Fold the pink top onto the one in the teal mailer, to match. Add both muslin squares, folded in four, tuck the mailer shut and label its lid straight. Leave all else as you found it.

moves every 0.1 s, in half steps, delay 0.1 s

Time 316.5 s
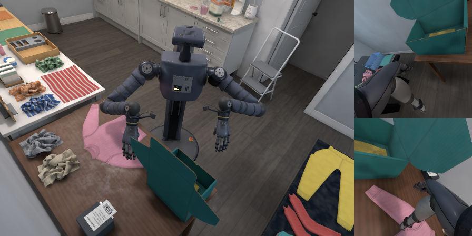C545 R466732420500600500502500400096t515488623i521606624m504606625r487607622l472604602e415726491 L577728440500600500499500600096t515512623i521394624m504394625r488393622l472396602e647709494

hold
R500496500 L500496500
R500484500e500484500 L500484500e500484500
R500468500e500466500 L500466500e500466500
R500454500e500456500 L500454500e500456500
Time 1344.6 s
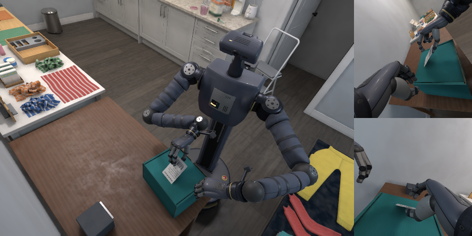C545 R521710389484580443421455458033t515522625i524570625m507570625r490540566l479539560e482713464 L547705352476597509591526467014t515468624i521439625m504438626r487438622l473436609e650682366

R507514505510500488500
R504514504510500488500
R504516504512500487500
R503516505512500487500
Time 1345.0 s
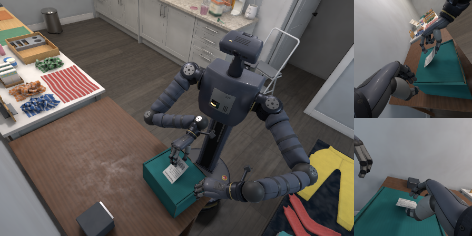C545 R523714391492586450417466455032t515523625i524570625m507570625r490540566l479539560e485715464 L547705352476597509591526467014t515468624i521439625m504438626r487438622l473436609e650682366

R502516504510500488500
R501516502510500488500
R500516500510500488500t500499499
R500516500510500488500
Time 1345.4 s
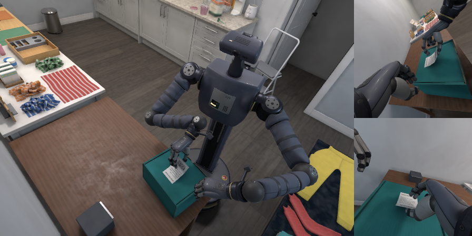C545 R523717392499590456415476453032t515523625i524570625m507570625r490540566l479539560e486717465 L547705352476597509591526467014t515468624i521439625m504438626r487438622l473436609e650682366

R500516500510500488500
R500516500510500488500
R499514498510500488500
R499512498509500491500e498500501
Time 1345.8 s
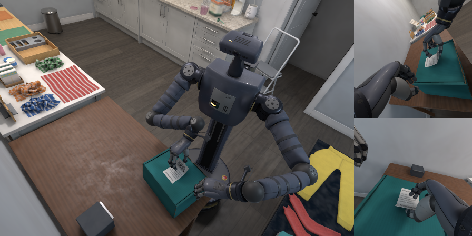C545 R523721392508592462413487452033t515522624i524570625m507570625r490540566l479539560e487719466 L547705352476597509591526467014t515468624i521439625m504438626r487438622l473436609e650682366

R500508500504500496500t500500501
hold
hold
hold
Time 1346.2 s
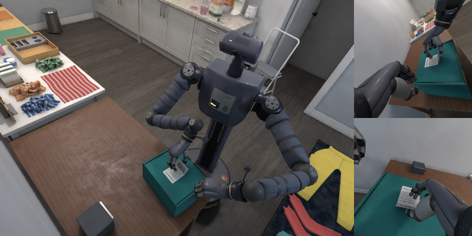C545 R523722392511593465413492451033t515522625i524570625m507570625r490540566l479539560e487719467 L547705352476597509591526467014t515468624i521439625m504438626r487438622l473436609e650682366

L477508512498510496500
L454514523496520493500
R497500499t501500500 L442518527495522491500
Rt501501500 L444518526495522491500
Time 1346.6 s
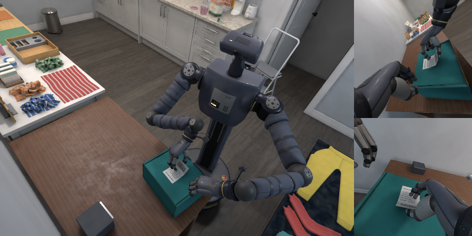C545 R523722392510593465413492451033t515522625i524570625m507570625r490540566l479539560e487719467 L539708356481598510587521456014t515468624i521439625m504438626r487438622l473436609e640682364

L446516527495522491500
Rt500501500 L447516529495522494500
L452518533494520492500
L455522536494518492500
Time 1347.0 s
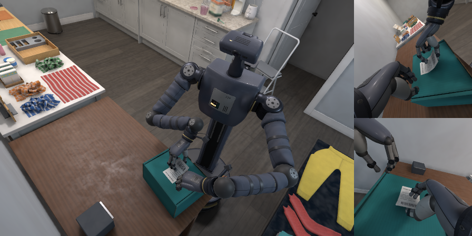C545 R523722392510593465413491451032t515523625i524570625m507570625r490540566l479539560e487719467 L528712363489599509580514442014t515468624i521439625m504438626r487438622l473436609e625682363

L456522538492516493500
L457522540492514493500
L459522539494514492500
L461522538494514492500
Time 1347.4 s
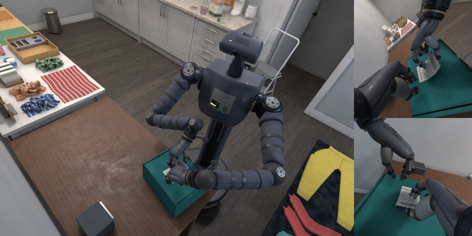C545 R523722392510593465413491451032t515523625i524570625m507570625r490540566l479539560e487719467 L520716370495600505574507433014t515468624i521439625m504438626r487438622l473436609e616682364

L471522531495508494500
L482522522496504496500
L488522517496500497500
L490522516
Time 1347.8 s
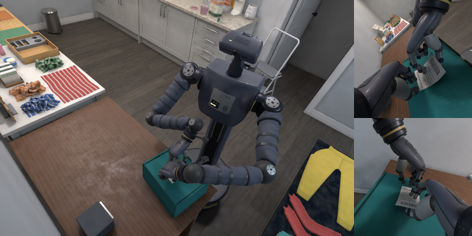C545 R523722392510593465413492451032t515523625i524570625m507570625r490540566l479539560e487719467 L514722376500600501571501429014t515468624i521439625m504438626r487438622l473436609e606682366

L493518513497500499500
L498512505
L501508502500500500500
L502508499
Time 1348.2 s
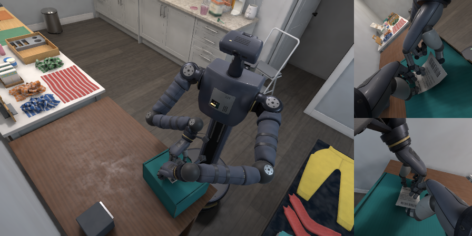C545 R523722392510593465413492451032t515523625i524570625m507570625r490540566l479539560e487719467 L513724378500600500571499429014t515468624i521439625m504438626r487438622l473436609e606683367

L500510500
L501510502
Lt500499500
L500508500
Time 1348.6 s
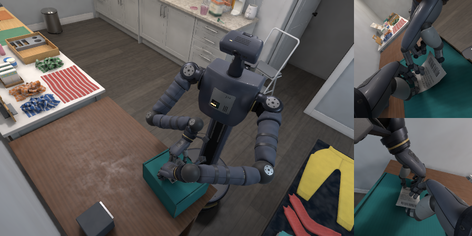C545 R523722392510593465413491451032t515523625i524570625m507570625r490540566l479539560e487719467 L514725378500600500571500429014t514468624i521439625m504439625r487438622l473436609e606684367

hold
hold
R501500502t500492500i500508500m500508500 Lt501499500
R504500504t500489500i500511500m500511500
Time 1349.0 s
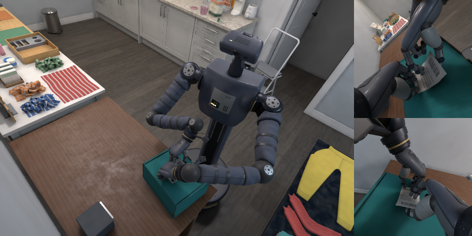C545 R524722392510593465413491451035t515522625i524572625m507572625r490540566l479539560e487719467 L514725378500600500571500429014t515468624i521439625m504439625r487438622l473436609e606684367

R507498505 Lm499500500
R507498505
R506500504503500496500e500496496
R506500504504500496500e492488493
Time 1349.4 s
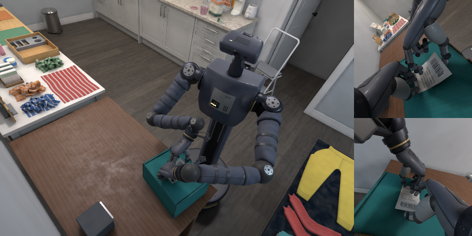C545 R525722393511593466413493451053t515513625i524581625m507581625r490540566l479539560e487719466 L514725378500600500571500429014t515468624i521439625m503439625r487438622l473436609e606684367

R506498504504500496500e478470487
R504498504504500496500e465456484 Lt501498500m501499500
R503498505504500496500e471464488
R503498505504500496500e486480494
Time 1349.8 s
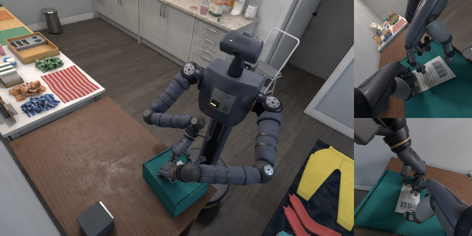C545 R527722394514594468413497451053t515513625i524581625m507581625r490540566l479539560e482712463 L514725378500600500571500429014t515468624i521439625m504439625r487438622l473436609e606684367

R504498503503500496500e496492496
hold
R500500500 Lt501499500
Lm500501500
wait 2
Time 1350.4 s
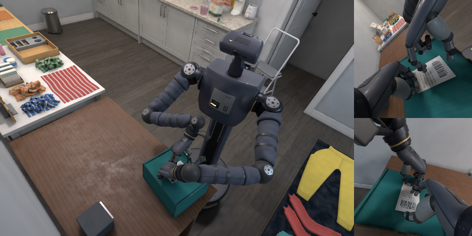C545 R527721395515594470413499451053t515513625i524581625m507581625r490540566l479539560e481711463 L514725378500600500571500429013t515468624i521439625m504439625r487438622l473436609e606684367

hold
R497502499
hold
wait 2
R497502495501500497500t500507500i500492500m500492500
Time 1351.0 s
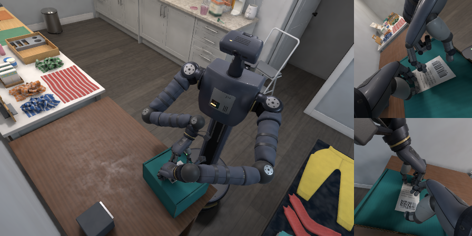C545 R527722395516594469413499451053t515513625i524581625m507581625r490540566l479539560e481711463 L513725378500600500571500429013t515468624i521439625m504439625r487438622l473436609e606684367

R495506489503500496500i500489500m500489500
R492508488504500496500i500495500m500494500
R492508488504500496500t500505500i500495500m500496500
R492508488503500496500t500504500i500498500
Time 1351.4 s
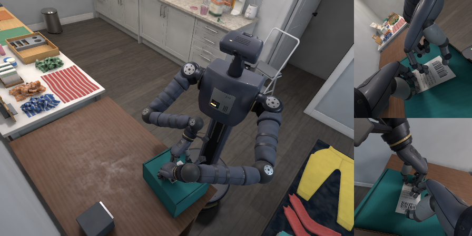C545 R526723393518594472413502451039t515519625i524573625m507572625r490540566l479539560e481711463 L513725378500600500571500429013t515468624i521439625m504439625r487438622l473436609e606684367

R492508488503500496500t500504500 Lt501498500
R492508488504500496500t500504499i500497499m500497499r500501499l500501499
R493506490504500496500t500501500i500499500m499500500r500501500
R496506493
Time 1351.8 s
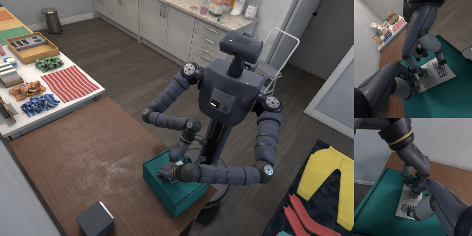C545 R524724390521594475413507451030t515524624i524569625m506569625r490540566l478539559e481711464 L513725378500600500571500429013t515467625i521439625m504439625r487438622l473436609e606684367

R498506496i500501500m500501501l501500501
Lt501499500
R500508500m501503502
Rt500501500
Rm500504502 Li501499501
hold
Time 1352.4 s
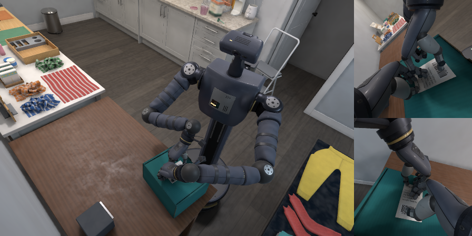C545 R524725390521594474413506452030t515524625i524570625m506568624r490541566l479539560e481712464 L513725378500600500571500429013t515467625i521439626m504439625r487438622l473436609e606684367

Rm500505502
hold
R505508502501498497500m500506503 Li500499500
R509510504
R513512507m500505503
R515514508 Lt501498499
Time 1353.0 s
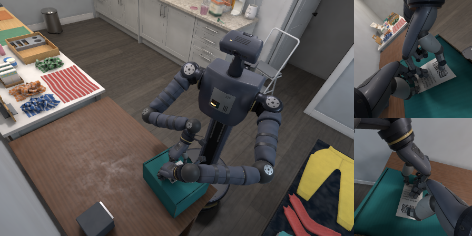C545 R525724391521594474413506451032t515524625i524570625m507572625r490541566l479539560e482712464 L513725378500600500571500429014t515468625i521439626m504439625r487438622l473436609e606684367

R516516510
R518518509504498496500m500499501
R518520509m499496501
R521520510m499492500
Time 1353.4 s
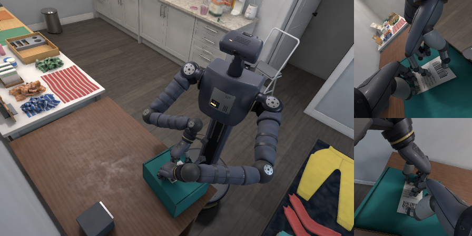C545 R527724393521594473413506451036t515524625i524570625m508580626r490541566l479539560e483713463 L513725378500600500571500429012t516466624i521440625m504440625r487438622l473436609e606684367

R522520512m498489500 Lm500499500
R522522512m498486499
R516518510m498489499 Lt500501500
R516514510504500496500m498493500
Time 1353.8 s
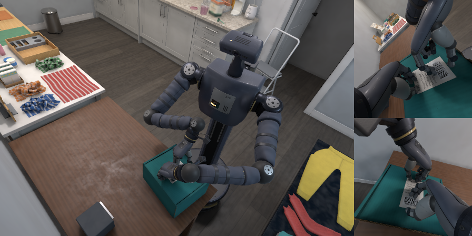C545 R531725395522594474413506451030t515524625i524570625m507568625r490541566l479539560e484714463 L513725378500600500571500429012t516466624i521439625m504439625r487438622l473436609e606684367

R517512512504500496500
R517512512m499499501e503502501 Lt499501501
R516512510m500501501e496494497
R513512509m500503502e494492496 Li499498501
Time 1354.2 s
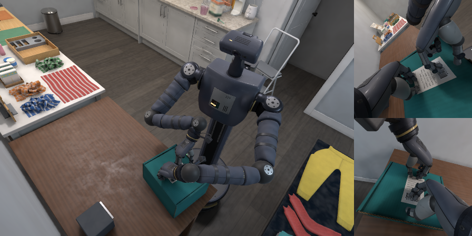C545 R534726397523594475413508451028t515524625i524570625m506564624r490541566l479539560e485714462 L513725378500600500571500429012t515466624i521439625m504439625r487438622l473436609e606684367

R510510506m500504502e497496499
Rm500504502 Lt499503500
R504512503503500496500m500504502 Li500498500
Rm500504502
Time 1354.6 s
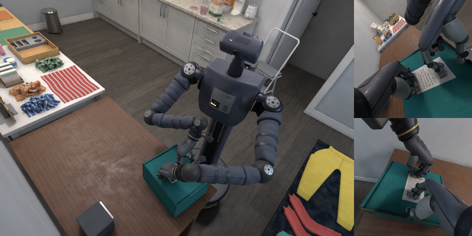C545 R535725397523594475413508451030t515524625i524570625m506567624r490541566l479539560e484713461 L513725378500600500571500429013t515467624i520440625m504439625r487438622l473436609e606684367

Rm500504503 L500506496t500502501
Rm499505503 L505498488
L509492478t500503501
Rm499506503 L515490463t500501500
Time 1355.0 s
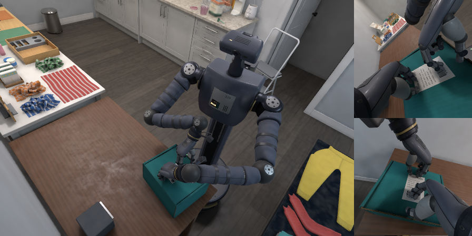C545 R535725397523594475413508451030t515524625i524570625m506567624r490541566l479539560e484713461 L515725376500600500571500429015t515469625i521438625m504439625r487438622l473436609e606684367

L520494452t500499500i500501500
Rm500507503 L523498448
Rm500507503 L523500448
Rm500508503 L525504447
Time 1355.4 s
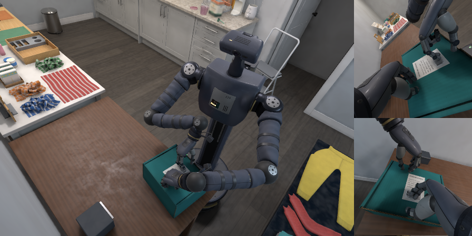C545 R535725397523594475413508451030t515524625i524570625m506568624r490541566l479539560e484713461 L519724365500600500571500429014t515468625i521439625m504439625r487438622l473436609e609682366

L523510453
L514510470
Rm500509504 L504510489
R500512500 L499508498
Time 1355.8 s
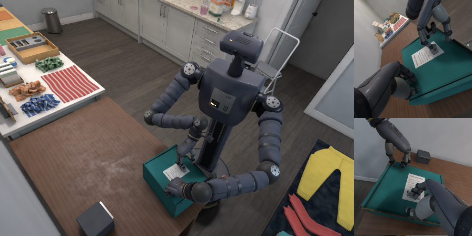C545 R535725397523594475413509451030t515524625i524570625m506568624r490541566l479539560e484713461 L523725359500600500571500429014t515468625i521439625m504439625r487438622l473436609e611682365

L499510498
Rm500509504 Lt500500499
hold
Rm500509504 L497510499
Rm500510504
Li501500500
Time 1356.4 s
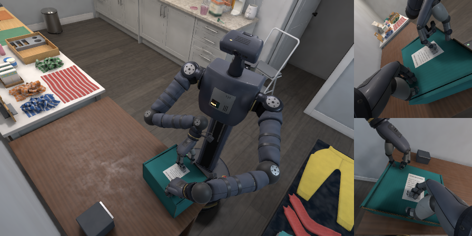C545 R535725398523594475413508451030t515524625i524570625m506569625r490541566l479539560e484713461 L523725359500600500571500429014t515468624i521439625m504439625r487438622l473436609e610682365

R503510492 Lt501499500
R508508485
R510506479m500510504 Lm499499501
R510506479502500499500m500510503
R511508481 L500510500t500498500
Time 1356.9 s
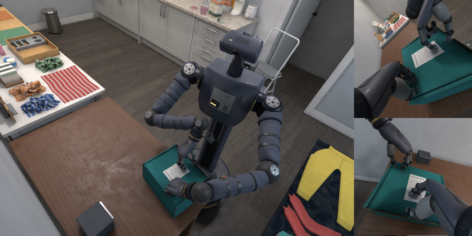C545 R536725395523594476413509451031t515524625i524570625m506571626r490541566l479539560e487712458 L523725359500600500571500429014t515468624i521439625m504439625r487438622l473436609e610682365

R508508480502500499500
R495506478m501507502 Li500499500m500499501
R483506475m501506502 Lt500498500
R474506475500500500500m501505502
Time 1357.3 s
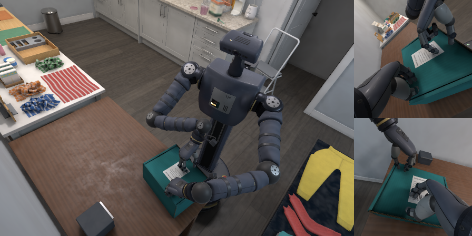C545 R537725391523594476413509451032t515524625i524570625m506573626r490541566l479539560e487711457 L523725359500600500571500429014t515468624i522439625m503439625r487438622l473436609e611682365

R471506474m501505501
R471506474498500501500m500505501 Lt500498500
R472506476m500505501
R470504477m500505501 Lm501499501
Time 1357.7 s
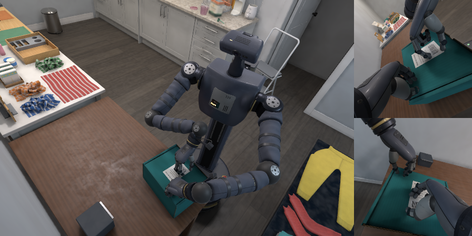C545 R531725386522594475413508451032t515524625i524570625m507571626r490541566l479539560e485710457 L523725359500600500571500429014t515468625i521439625m504439625r487438622l473436609e611682365

R469504478m500504501
R470504477
R470506477
R470504477
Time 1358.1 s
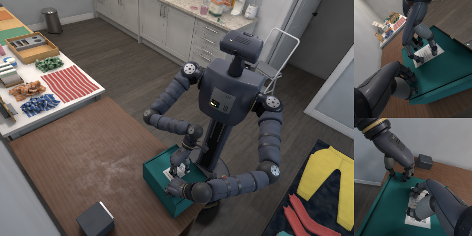C545 R526724382522594475413508451031t515524625i524570625m507571625r490541566l479539560e483708458 L523725359500600500571500429013t515467625i521439625m504439625r487438622l473436609e611682365

R470504480m500504502
R471506497
R473506514
R474506524
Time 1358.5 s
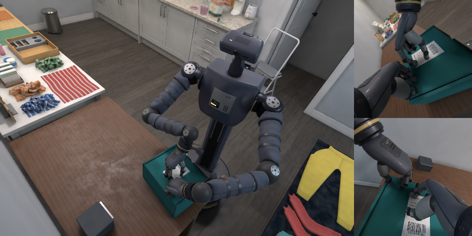C545 R521724379522594475413508451031t515524625i524570625m507570625r490541566l479539560e482708459 L523725359500600500571500429013t515467625i521439625m504439625r487438622l473436609e611682365

R473508527 Lm499498501
R475508526m499503501
R479508524
R494508523
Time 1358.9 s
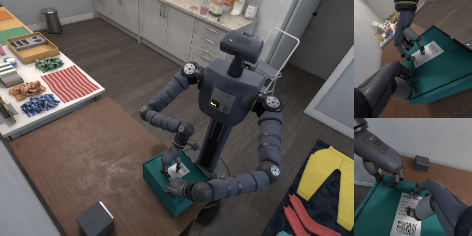C545 R515724385522594475413507451031t515524625i524570625m507571626r490541566l479539560e477709466 L523725359500600500571500429013t515467625i521439625m504439625r487438622l473436609e611682365

R513508525m499502501 Lt500499499
R524508526
R528508524m499499500
R528508524m499498500 Lm500498501
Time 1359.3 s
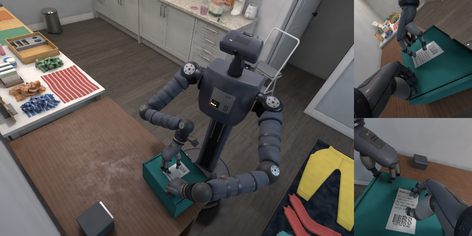C545 R518724390522594475413507451033t515524625i524570625m506574626r490541566l479539560e478710467 L523725359500600500571500429013t515467624i521439625m504439625r487438622l473436609e611682365

R528508524m499497500
R527508522 Li499500500
R526508520m500498500
R524506521504500498500m500498500
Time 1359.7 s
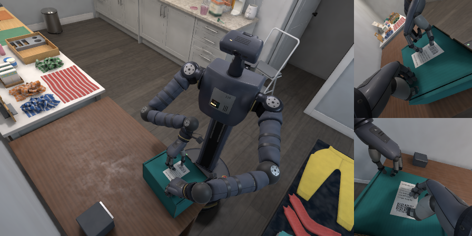C545 R524725395522594475413507451032t515524625i524570625m506571626r490541566l479539560e480713467 L523725359500600500570500429013t515467624i521439625m504440625r487438622l473436609e611682365

R526506520 Lt500500501m500497502
R526506520503500496500
R523506520m500499500
R515506512
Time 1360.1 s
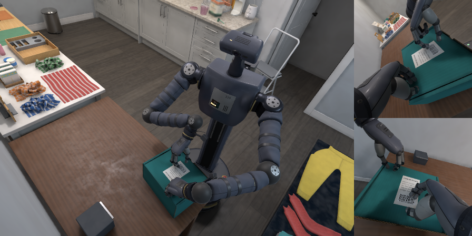C545 R529725400523594476413509451031t515524625i524570625m506570625r490541566l479539560e482714466 L523725359500600500571500429012t515466624i521439625m504439625r487438622l473436609e611682365

hold
R500504500 Lt500501500
Rm501500500 Lm500496502
R497500499t500496499i500504500m501505500e479472493 L500506500t500505499i500497500m500493501r500497500l500496500
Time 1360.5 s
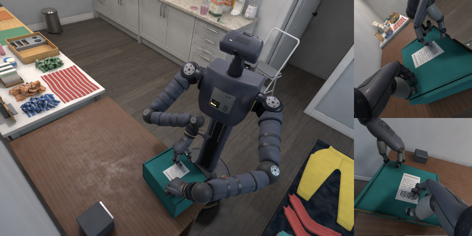C545 R530725401523594476413509451030t515524625i524570625m506569625r490541566l479539560e482714466 L523725359500600500571500429012t515467625i521439625m504439625r487438622l473436609e611682365

R492476497t500488499i500512500m501515500e461442481 L502482499t500515500i500488501m500485501r500490500l500489500
R479450497t500480500i500520501m500525500e454422480 L505454497502500499500t500524499i500480500m500478500r501486500l499483501
R458446510t500475500i500525500m499525500e440414506 L521442489500498500500t500526500i500476500m500473499r501481500l500477499
R438454524t500475499i500524499m499523500e425408538 L540448482500494500500t500525500i500474500m500478500r500477501l499477496
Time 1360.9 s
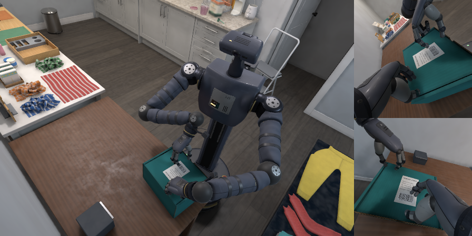C545 R527718400523594476413509451063t515509624i524586626m507588625r490541566l479539560e472699463 L524719358500600500571500429047t515484624i521423626m504422626r488426622l472422610e613679364

R429458529t500483498e423402557 L549454477500492500500t500523499i500476499m500476499r500473501l500479493
R427458528e430408571 L551456477500492500500t500516499r500478499l500486494
R427458528e448432575 L552458474502492499500i500493498m500491499
R428458530500498500500t500499500e461458582 L552458474502492499500
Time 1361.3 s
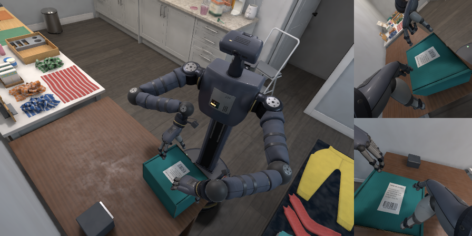C545 R514711406523594476413509452096t515489623i524605624m506606625r490541566l479539560e460683474 L533710354500600500574500433096t515510624i521396625m504396625r488398623l472398604e620676362

R425466538500494500500e470474596 L556464474500492500500
R423476543500490500500e474478612 L561474474500490500500
R423480548500488500500e481476622 L564480472499488498500
R423480548500488500500e492482618 L564480472499488498500
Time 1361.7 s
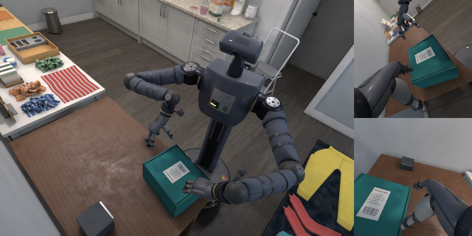C545 R495703415525594477416510447096t515488623i524605624m506606625r490541566l479539560e452675501 L547702347500600500579500439096t515512623i520399626m504394625r488394621l472396602e634673362

R423480548500490500500 L564480472500488500500
R422482546501490502500 L564480472502488499500
R422480546501488502500 L566480471502490499500
R428482543500488500500 L561482474500490500500
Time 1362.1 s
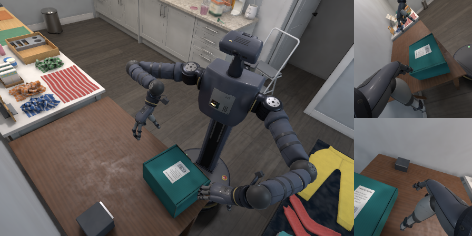C545 R479698425526594480421509440096t515488623i524605624m506606625r490541566l479539560e454670525 L561698341500600501584500446096t515512623i520399626m504394625r488394621l472396602e645671363

R454488528 L538490486
L513496495500498500500
hold
hold
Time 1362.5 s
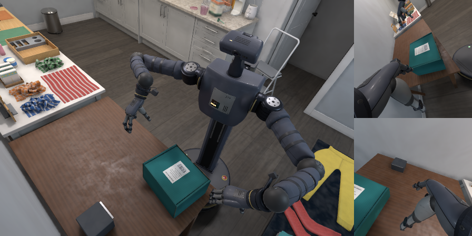C545 R471696430527594481423509437096t515488623i524605624m506606625r490541566l479539560e456668532 L568696338500600500586500450096t515512623i520399626m504394625r488394621l472396602e649670364

hold
hold
R502500504
R502500504 L501500502
